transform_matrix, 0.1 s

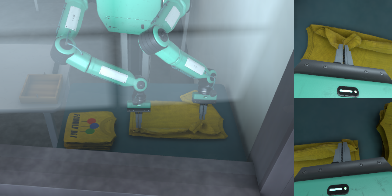R 535 123 63, 49 9 -87, 17 -99 0, 2. L 446 425 85, 49 4 -87, 16 -99 5, 3. Base. Camera 1554 274 1230, -72 -8 -69, -14 99 3
right matrix: 0.856 0.170 0.488 0.535 0.147 -0.985 0.087 0.123 0.496 -0.002 -0.869 0.063; gripper: 0.002
left matrix: 0.859 0.164 0.485 0.446 0.165 -0.985 0.041 0.425 0.485 0.045 -0.873 0.085; gripper: 0.003
base: 0.000 0.000 0.000

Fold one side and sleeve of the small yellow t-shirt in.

right matrix: 0.820 0.171 0.546 0.529 0.141 -0.985 0.096 0.121 0.555 -0.002 -0.832 0.058
left matrix: 0.830 0.170 0.532 0.433 0.173 -0.984 0.043 0.423 0.530 0.056 -0.846 0.073; gripper: 0.001
